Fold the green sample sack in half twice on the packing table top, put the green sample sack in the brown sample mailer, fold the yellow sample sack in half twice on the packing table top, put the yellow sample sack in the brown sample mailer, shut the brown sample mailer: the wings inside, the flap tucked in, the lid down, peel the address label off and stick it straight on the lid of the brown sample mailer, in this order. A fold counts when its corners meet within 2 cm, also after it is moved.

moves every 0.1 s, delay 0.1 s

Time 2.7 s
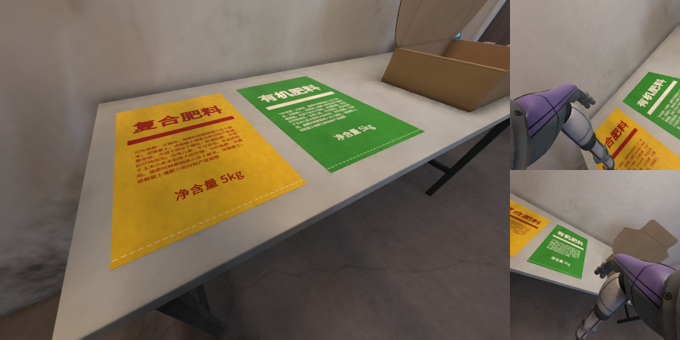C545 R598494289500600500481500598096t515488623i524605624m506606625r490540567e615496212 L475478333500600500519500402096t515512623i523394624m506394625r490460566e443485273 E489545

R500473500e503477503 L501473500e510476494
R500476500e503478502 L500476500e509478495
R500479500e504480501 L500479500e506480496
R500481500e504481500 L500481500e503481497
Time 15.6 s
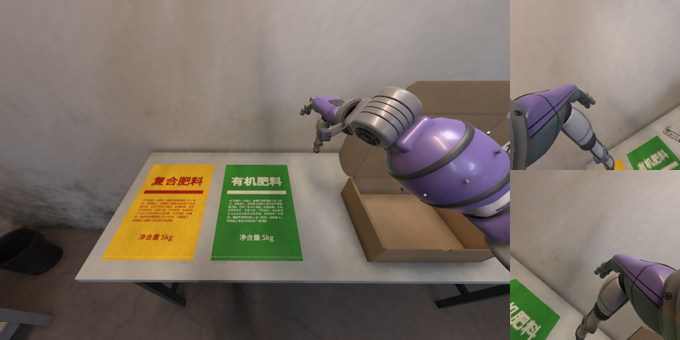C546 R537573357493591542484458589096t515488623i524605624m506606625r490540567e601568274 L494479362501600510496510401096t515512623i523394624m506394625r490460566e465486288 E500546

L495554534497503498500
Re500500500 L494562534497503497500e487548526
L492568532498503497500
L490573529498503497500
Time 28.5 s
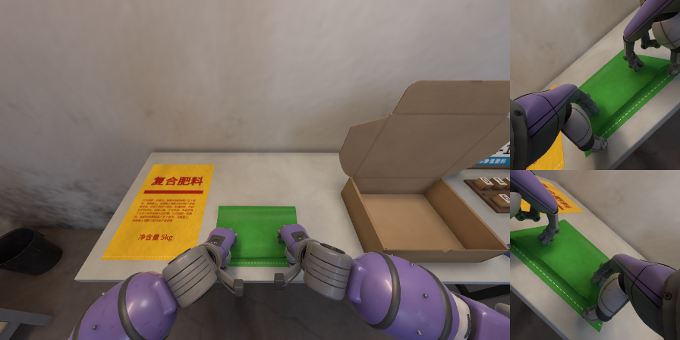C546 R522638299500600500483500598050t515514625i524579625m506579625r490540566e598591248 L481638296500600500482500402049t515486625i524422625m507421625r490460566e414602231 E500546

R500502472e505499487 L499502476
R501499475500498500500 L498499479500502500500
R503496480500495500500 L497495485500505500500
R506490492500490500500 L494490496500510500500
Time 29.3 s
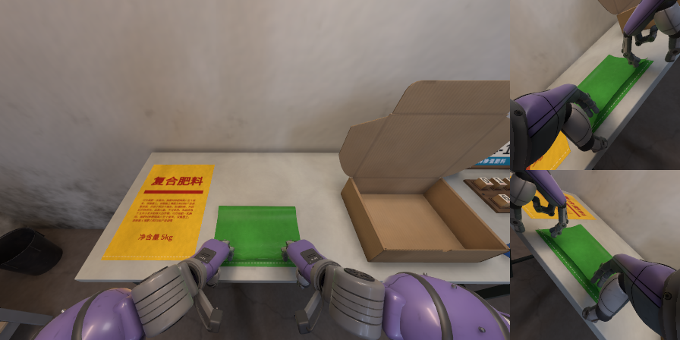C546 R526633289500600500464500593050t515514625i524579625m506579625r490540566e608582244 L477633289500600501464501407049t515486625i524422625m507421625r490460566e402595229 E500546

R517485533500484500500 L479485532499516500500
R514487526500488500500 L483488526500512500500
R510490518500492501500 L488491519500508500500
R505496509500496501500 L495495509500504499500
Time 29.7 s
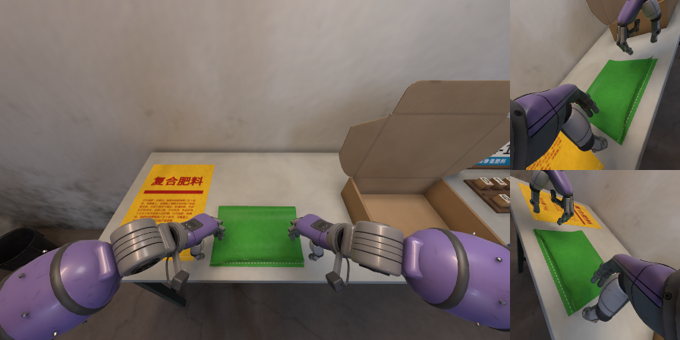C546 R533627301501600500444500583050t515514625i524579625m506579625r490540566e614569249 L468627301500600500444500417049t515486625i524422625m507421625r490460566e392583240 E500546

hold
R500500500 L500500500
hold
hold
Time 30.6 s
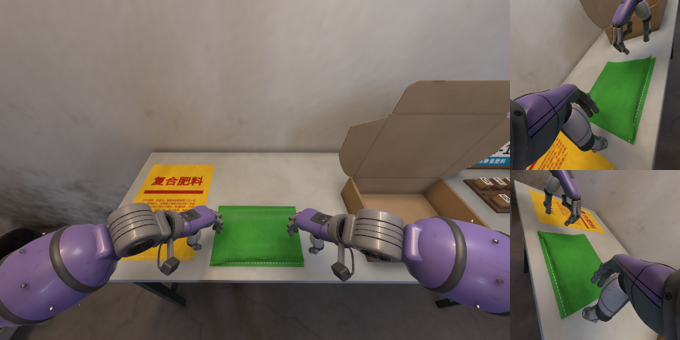C546 R531626303500600500437500577050t515514625i524579625m506579625r490540566e614568251 L467626306500600500436500423049t515486625i524422625m507421625r490460566e390581243 E500546

R474501498500485500500e488508518 L497501519500516500500
R473501497500484500500e487507520 L497501520500517500500
R473501498500485500500 L498501520500518499500
R472501498500485500500 L498501520500518500500
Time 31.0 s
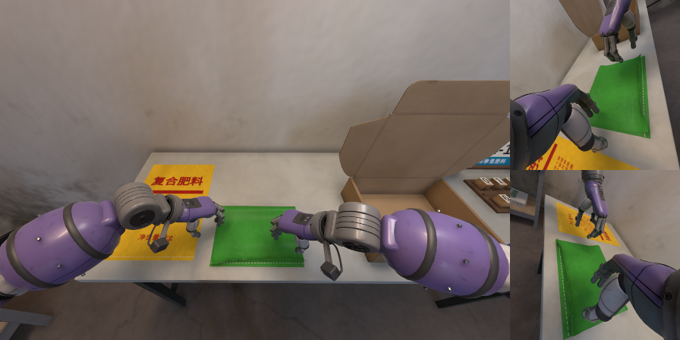C546 R520627302500600500421500562050t515514625i524579625m506579625r490540566e610571258 L465627314500600500419500441049t515486625i524422625m507421625r490460566e390577250 E500546

R472501498500484500500 L497501520500518500500
R472501498500484500500 L498502518500518500500
R468503499500484500500 L501503516500517500500
R463505500500484501500 L506504513500516499500
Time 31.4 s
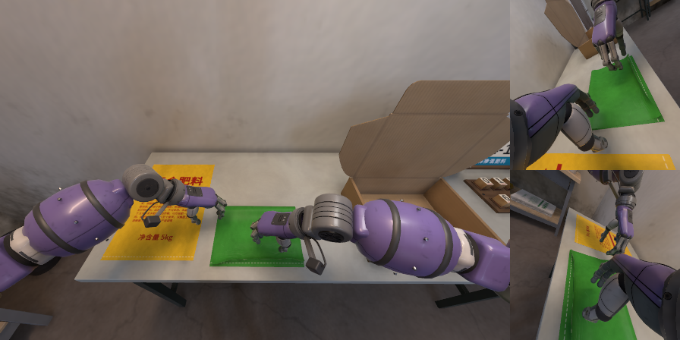C546 R508627301500600500409500542050t515514625i524579625m506579625r490540566e602575267 L465627322500600500407500464049t515486625i524422625m507421625r490460566e393576258 E500546

R456507502500484501500 L510507510500515499500
R452509504500484501500 L513509507500514499500
R451510504500484500500 L514510506501513500500
R452510504500484500500e454503526 L514510506501513499500
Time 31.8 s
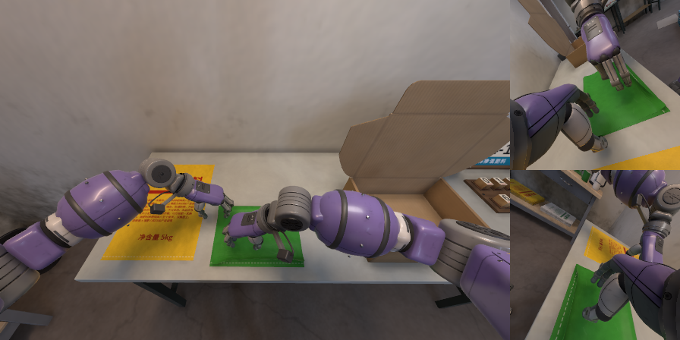C546 R489631302499600500402500519050t515514625i524579625m506579625r490540566e587580277 L469631326501600500401501485049t515486625i524422625m507421625r490460566e400579266 E500546

R461511503500487501500 L511511504500511499500
R470513503500490501500 L508513503500508500500
R484516501500494501500 L505517501500504500500
R494516500 L502517501
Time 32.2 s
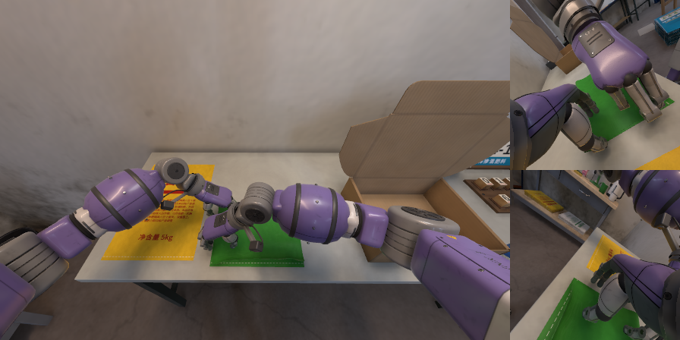C546 R474636304499600499400499501050t515514625i524579625m506579625r490540566e570582286 L473636328502600500400502500049t515486625i524422625m507421625r490460566e407581271 E500546

R500514500 L500513500500500500500
R501510500 L500509500
R500505500 L500505500
hold
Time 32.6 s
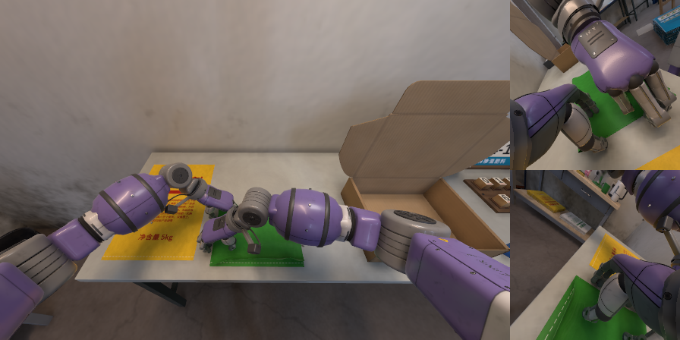C546 R473641304499600500400499500050t515514624i524579625m506579625r490540566e568584285 L474641328502600500400502500050t515486625i524422625m507421625r490460566e409583271 E500546

Rt500501500
Lt500499499i500499500
Rt500502500 Lt500496499i500503500m500502500
L500503500t500494500i500505500m500505500
L502503500
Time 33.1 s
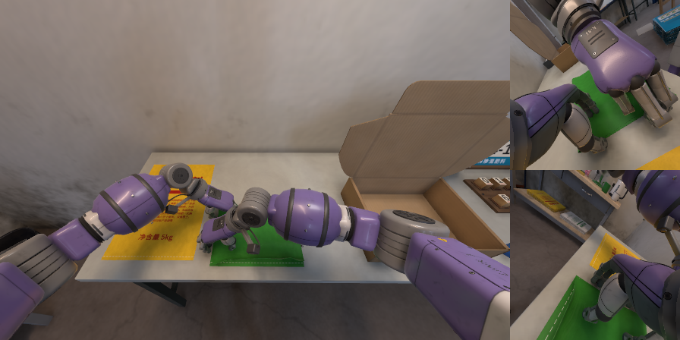C546 R473641304499600500400499500050t515514624i524579625m506579625r490540566e568584285 L474641328502600500400502500048t515485624i524422625m507422625r490460566e409583271 E500546

Rt500502500 L502503500i500505500m500504500
L503503500t500495500i500505500m500505500
Rt500503500 L503503500500500501500t500494500
L504503500i500505500m500504500
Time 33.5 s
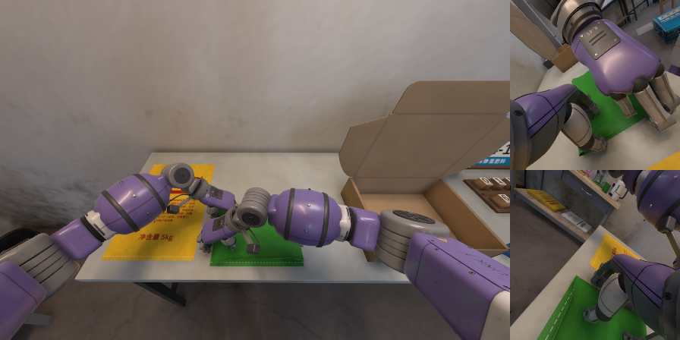C546 R473641304499600500400499500050t515514624i524579625m506579625r490540566e568584285 L475641328502600500400502500041t515484625i524428625m507428625r490460566e409584271 E500546

L503503500500500501500t500494500i500504500m500504500
L503503500t500494499i500504500m500504500e501498503
Rt500503500 L503503500500500501500i500504500m500504500
L502503500t500495500i500504501m500504501
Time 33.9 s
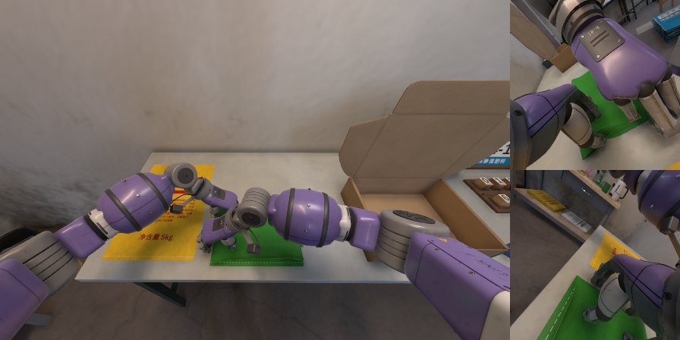C546 R473641304499600500400499500050t515514624i524579625m506579625r490540566e568584285 L477641328501600500400501500029t515477624i524434625m507434625r490460566e410583272 E500546

L502503500m500504501
L502503500t500496500i500504500m500504500
Rt500504500 L503504500t500495500i500505500m500505500
L503504500t500495500i500505500m500505500
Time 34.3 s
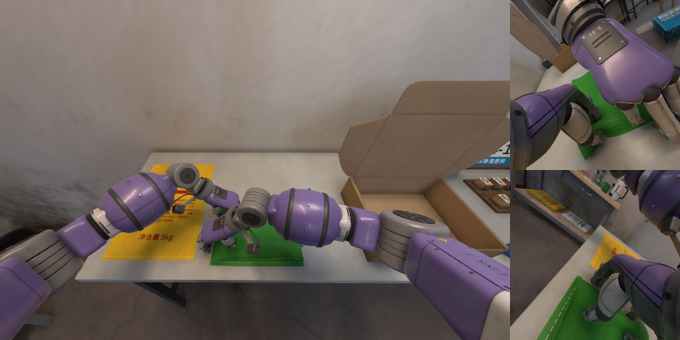C546 R473641304499600500400499500050t515514624i524579625m506579625r490540566e568584285 L478641328501600500400501500019t515473624i524439625m507439625r490460566e411583273 E500546

L503503500t500495500i500504500m500504500
L502503500t500495500i500504500m500505500
L503504500t500494499i500504500m500504500
L503504500t500493499i500504500m500505500
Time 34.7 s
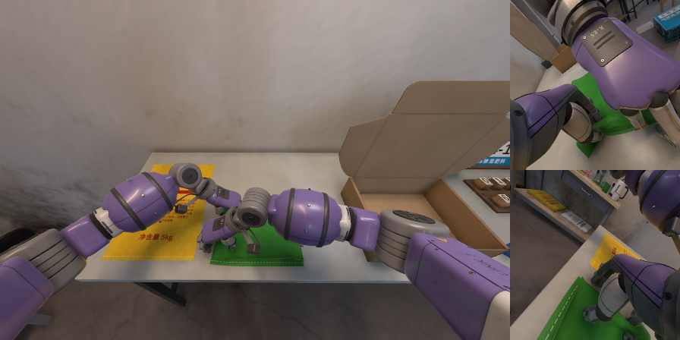C546 R473641304499600500400499500050t515514624i524579625m506579625r490540566e568584285 L479641328500600500400500500009t515469625i524445625m507445625r490460566e411584273 E500546

Li500504500m500505500
L501503499t500499500i500504500m500505500
Rt500504500 L502500499i500504500m500505500
L504496499t500497500i500502500m499501500
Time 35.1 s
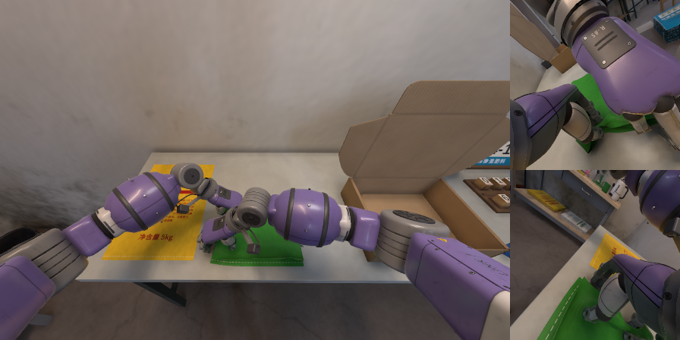C546 R473641304499600500400499500050t515514624i524579625m506579625r490540566e568584285 L480641328500600500400500500003t515468625i524450625m507450625r490460566e412584274 E500546

L508488498t500489497i499502499m499503498r500500499
Rt500505500 L511482498t501482495i498506497m499506496r500500497
L510484499t502479493i497508497m499509495
L507489499r500500497
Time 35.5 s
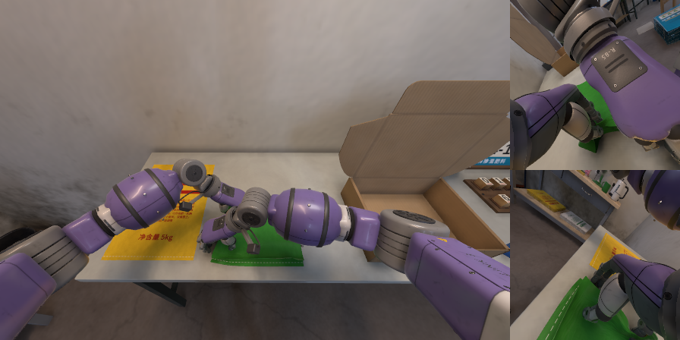C546 R473641304499600500400499500049t515515624i524579625m506579625r490540566e568584285 L484635327500600500400500500000t515466624i524451625m507450625r490460564e412583274 E500546

L504495500r500500497
hold
Rt501503500 Lr500500497
Lr500499497
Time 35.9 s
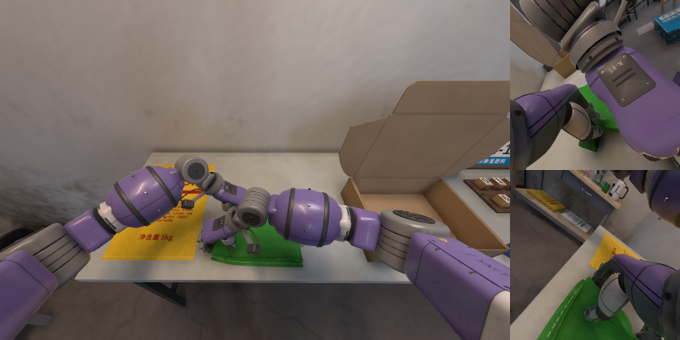C546 R473641304499600500400499500048t514516624i524579625m506579625r490540566e568584285 L485634327500600500400500500000t515465625i523451625m506450625r490460561e413583275 E500546

Rt501504500i500497500m500497500
R502503499t501505500i500495500m500495500 Lr500499497
R503503499
R504504499i500495500m500495500 Lr500499498
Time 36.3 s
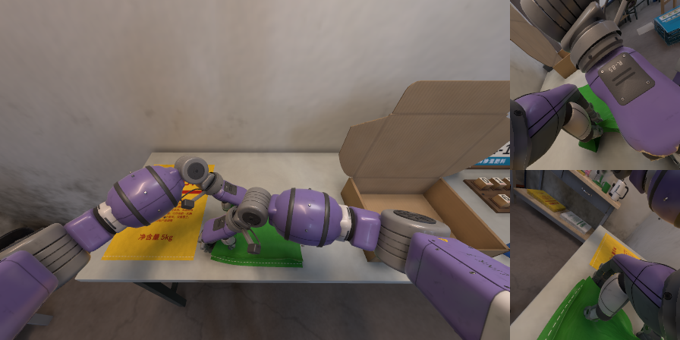C546 R473641304499600500400499500043t514518624i524575625m506576625r490540566e568584285 L485634327500600500400500500000t515465625i523451625m506450625r490459557e413583275 E500546

R504504500t501504500i500495500m500495500
R504504500500500501500t501504500i500495500m500495500 L500500500r500498499
R504503499t501504500i500495500m500495500
R504504499i500495500m500495500
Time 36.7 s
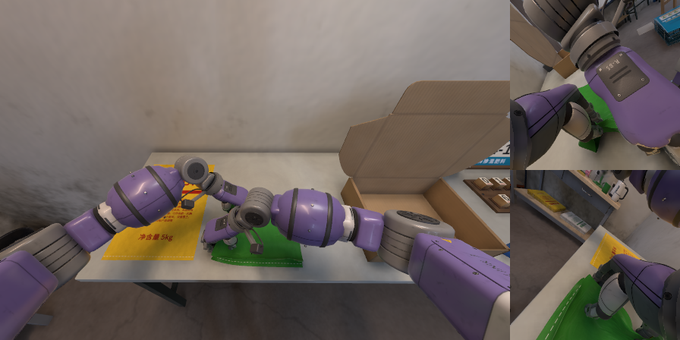C546 R475641304499600500400499500033t514522624i524569625m506570625r490540566e569584285 L485634327500600500400500500000t515465625i523451625m506450625r490457556e413583275 E500546

R504504500500501502500t501503500i500495500m500495500
R505503500i500495500m500495500
R505504499499500501500t501503501i500495500m500495500
R504504499i500495500m500495500
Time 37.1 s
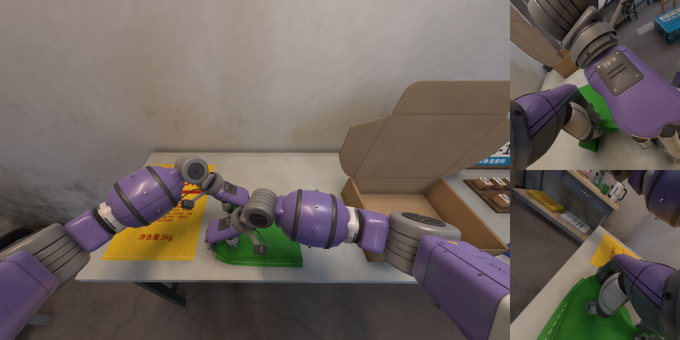C546 R476641304497600501400497501022t515527623i524563625m506564625r490540566e571584284 L485634327500600500400500500000t515465625i523451625m506450625r490457556e413583275 E500546

R504503499500500501500t501502501i500495500m500495500
R504504499t501503501i500494500m500495500
R504504499500500501500t501503501i500494500m500495500
R504504499499500502500t501503500i499494500m500495500
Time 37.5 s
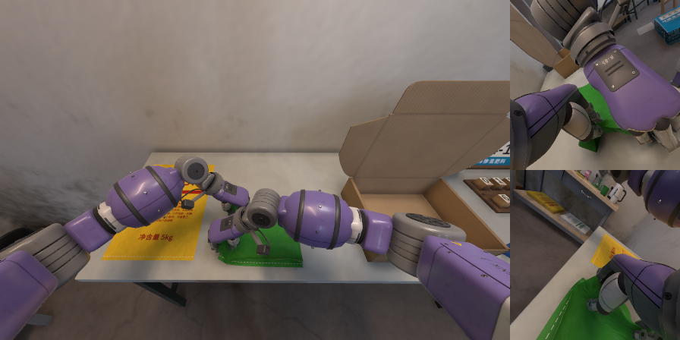C546 R477641304496600501400496500011t514531624i524557626m506558625r490540566e572584283 L485634327500600500400500500000t515465625i523451625m506450625r490457556e413583275 E500546

R504504500t501504500i499494500m500495500
R504504500t501505500i500494499m500495500
R503504499i500493498m500494499
R503504499t500504500m500494499
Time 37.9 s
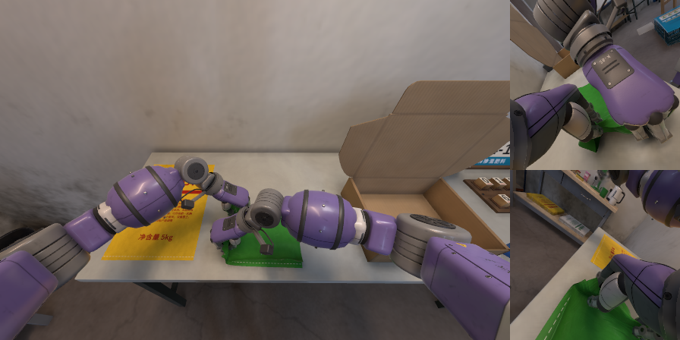C546 R478640304495600500400495500001t515536624i524551626m506553626r490540566e574583283 L485634327500600500400500500000t515465625i523451625m506450625r490457556e413583275 E500546

R503503499t501503499i499497499m500497498
R506498499500500498500t501510497i497494498m499494497r500500498 L500499501
R510490499500500497500t502517495i496491497m499491495r500500497 L502498501
R518477500500500497500t502519493i496490496m499490495 L507492502
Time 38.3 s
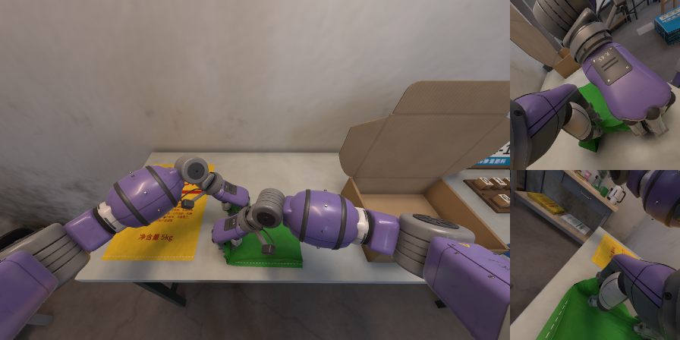C546 R480640304497600500400497500000t514536624i524550626m506552626r490540565e575583283 L485633327500600500400500500000t515465625i523451625m506450625r490457556e413582275 E500546

R526469500500501497500i497490496r500500497 L514487502
R533469500t503519493r500500497 L524483501
R535474500499500499500m499490495 L530481500
R530482500r500500497 L528484501
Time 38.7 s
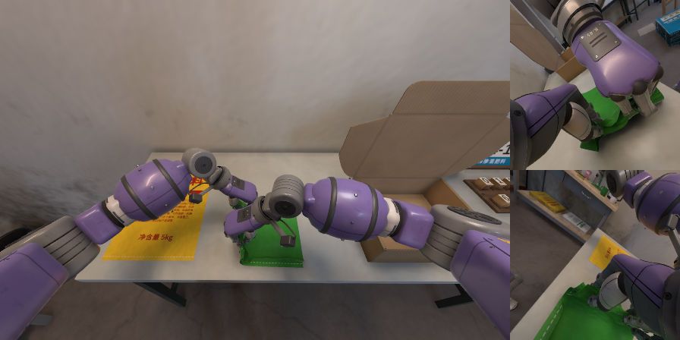C546 R492628304500600501400500501000t514535625i523549625m506552626r490540561e584577283 L493627327500600500400500500000t515465625i523451625m506450625r490457556e416582278 E500546

R521490500 L520491500
R511496500r500501497 L510497500
L503499500
Rr500501498 L500500500
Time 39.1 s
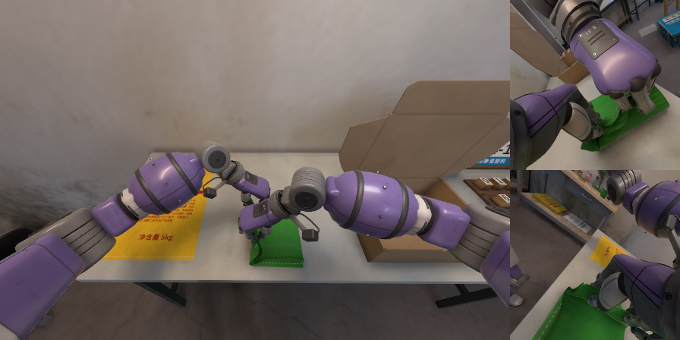C546 R499623304500600500400500501000t514535625i523549625m506552626r490541558e592572280 L500624328500600500400500500000t515465625i523451625m506450625r490457556e421581282 E500546

Rr500501498
hold
R501500499r500501499 L501500500
R506501499 L507501500
R514504500r500501500 L515504500500501500500
R526509500500501500500e519493487 L525509500
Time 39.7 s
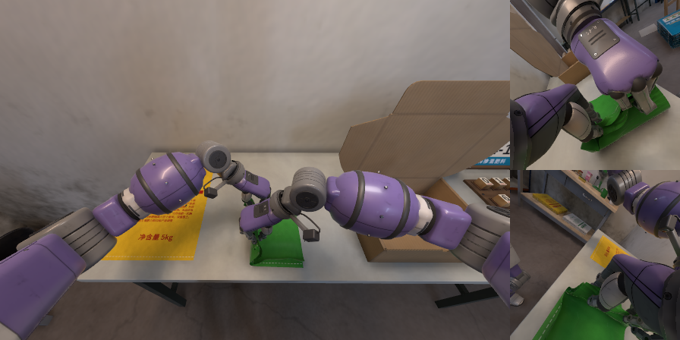C546 R500624304500600500400500500000t514535625i523549625m506552626r490543556e593572279 L501624328500600500400500500000t515465625i523451625m506450625r490457556e422581282 E500546

R533515499 L533514499500501500500
R535522499500501500500 L535522499500501500500
R531526499500501500500 L531526499
R522523500 L522523499501501500500
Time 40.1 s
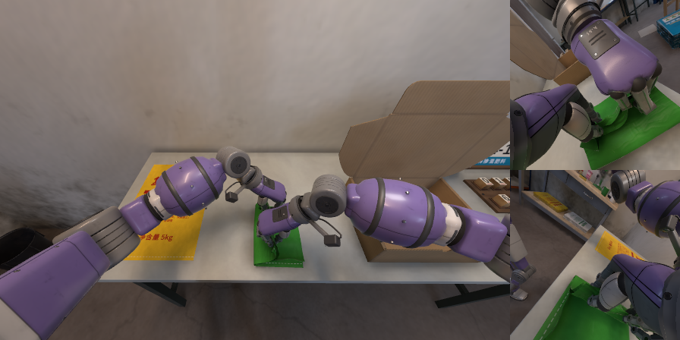C546 R512630303500600500400500502000t514535625i523549625m506552626r490543556e601570273 L513630327500600500400500502000t515465625i523451625m506450625r490457556e432584285 E500546

R513516500 L513515499
R506508499 L505508500
hold
Lm499510495
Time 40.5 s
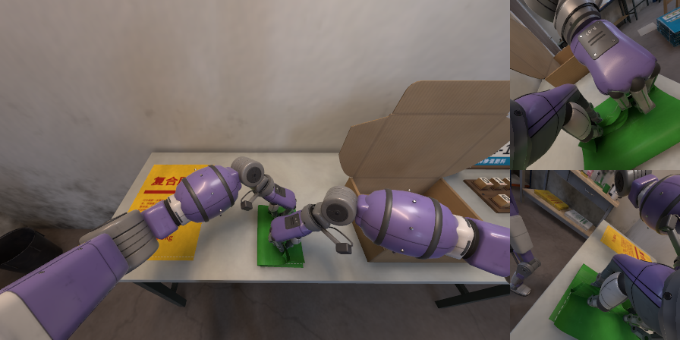C546 R519637303500600500400500502000t514535625i523549625m506552626r490543556e604570268 L520637327500600500400500503000t515465625i523451625m506450625r490457556e439586285 E500546

hold
L500501500
R502500500 L502500500t502480493
R504500500 L504500500i498509496
R506500500 L507500500
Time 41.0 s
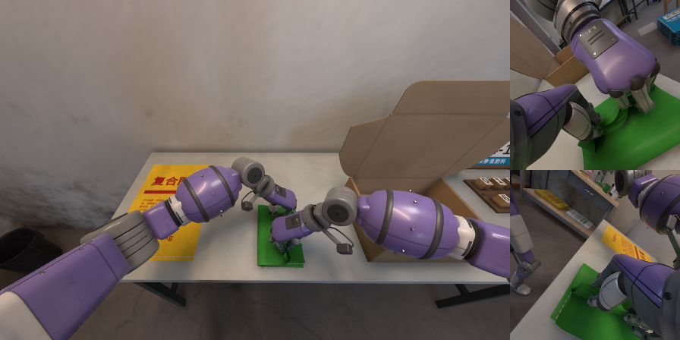C546 R520637303500600500400500502000t514535625i523549625m506552626r490543556e605570268 L521637327500600501400500503000t515465625i523451625m507451626r490457556e440586285 E500546

R507500500 L509500500
R507500500 L508500500
R505500500 L505500500i497508497
hold
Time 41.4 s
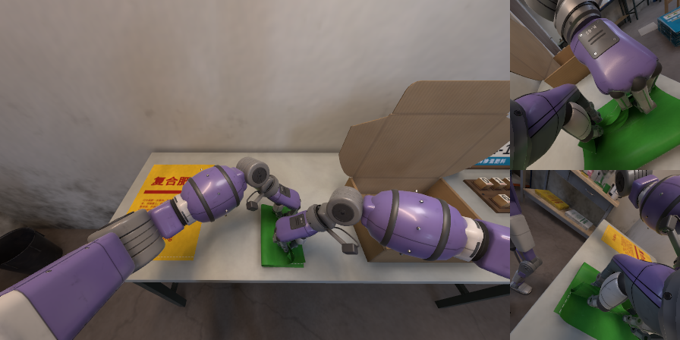C546 R523637303500600500400500502000t514535625i523549625m506552626r490543556e606569267 L524637327500600500400500503000t515465625i524451625m507450626r490457556e442586285 E500546

L501500500
hold
Li498509496
Li498508496
R501500500t502510496i500500499m500499497r500499502 L501500499t501489496i500499500m499500498r500501502
R503500500t501493500i501517502m500514500r500499505 L503500499t500507499i501482502m500483500r500503506
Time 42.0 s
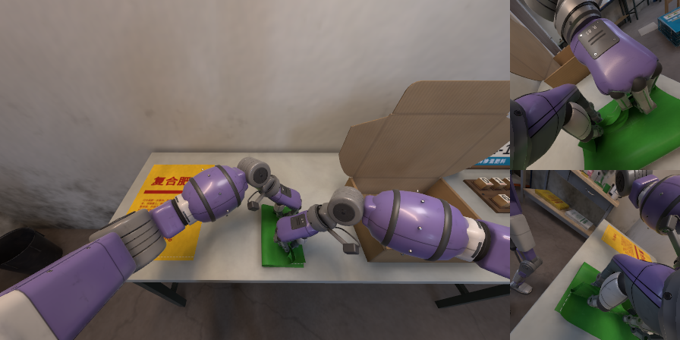C546 R523637303500600500400500502000t514535625i523549625m506552626r490543556e606569266 L524637327500600501400500503000t515465625i524451625m507450626r490457556e443586285 E500546

R504500500t501481500i502525502m500522500r500497509 L504500500t499519500i500476501m500470501r500502506
R504500500t501477500i500526500m500520500 L504500500t499524501i500477500m500476500r500503507
R503500500t500484500i499515499m500516500r500499505 L503500500t500516500i499487498m500486499r500501506
R503500500t500494500i499508499 L503501500t500506500i499492499r500500504
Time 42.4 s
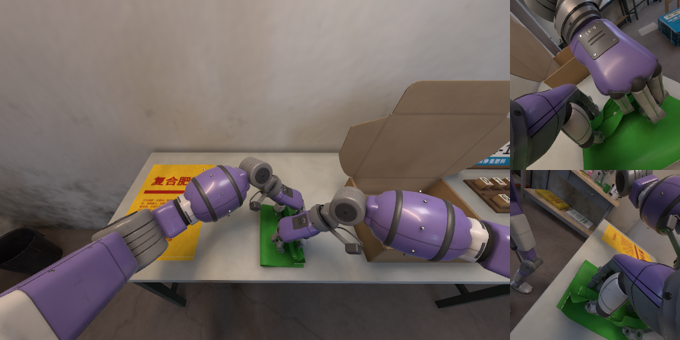C546 R524637303500600500400500502035t515521625i525570627m506571626r490540564e607568266 L526637327500600501400500503037t515479624i525429627m507425627r490460562e444586285 E500546

R503500499i500504499 L503500500
R504500499 L503500500
R505501500 L505500500
R507502500 L508501500
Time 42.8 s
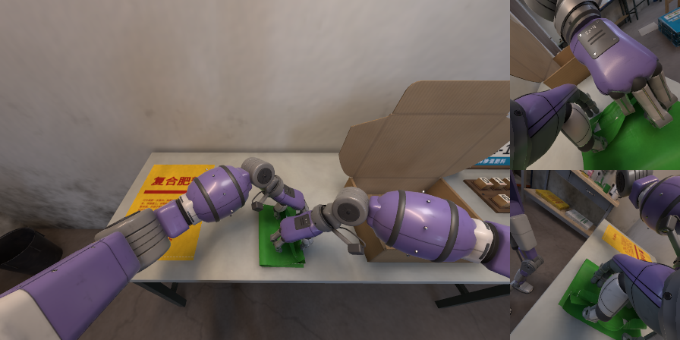C546 R526637303500600500400500502049t515515625i524579626m507579626r490540566e608568265 L527637327500600501400500503049t515486624i524421626m507421625r490460566e445586286 E500546

R514503500 L514502500
R521503499 L520503500
R527503497 L526503499
R530502495 L529502499
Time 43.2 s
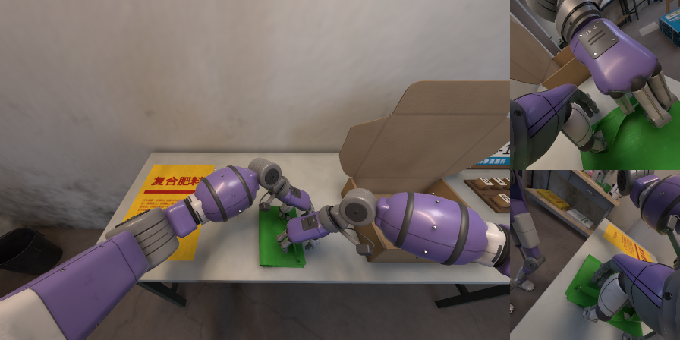C546 R531638303500600500400500502049t515515625i524579625m507579626r490540566e611566262 L533638327500600500400500503049t515486624i524421626m507421625r490460566e450586286 E500546

R531500494 L529500499500500500500e526492505
R529498492 L527498502e523488507
R521492489 L519492509e518483511
R511486487 L509486516e512479513
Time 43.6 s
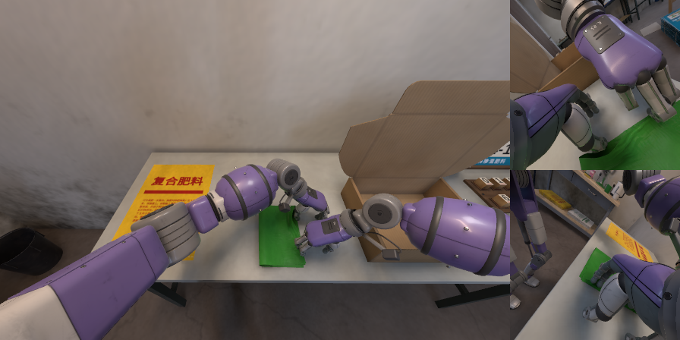C546 R544638300500600500400500502049t515515625i524579625m507579626r490540566e616561255 L544638327500600500400500503049t515486624i524421626m507421625r490460566e461583288 E500546

R497483489 L495482519e499478515
R485485491 L484484518e487481514
R480494495 L479495512e482491509
R482505499 L483506504
